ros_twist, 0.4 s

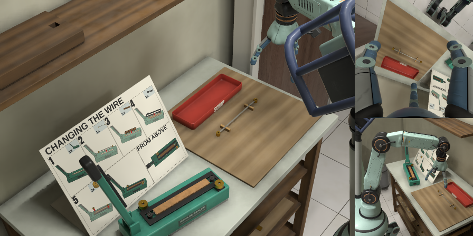R 386 -173 291, 0 0 -100, 0 100 0, 142, tips 0 -82 147, 71 41 147, -71 41 147. Base. Camera -243 953 1214, 51 -54 -67, -75 -66 -4

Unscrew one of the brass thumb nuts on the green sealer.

twist: {linear: {x: -0.001, y: 0.008, z: -0.001}, angular: {x: 0.00, y: 0.00, z: -0.09}}
gripper: {position: 0.140}
thumb: {thumb_x: 0.000, thumb_y: 0.016, thumb_z: 0.000}
index: {index_x: -0.014, index_y: -0.007, index_z: 0.000}
middle: {middle_x: 0.014, middle_y: -0.007, middle_z: 0.000}
cmd_vel: {linear: {x: -0.001, y: 0.001}, angular: {z: 0.000}}
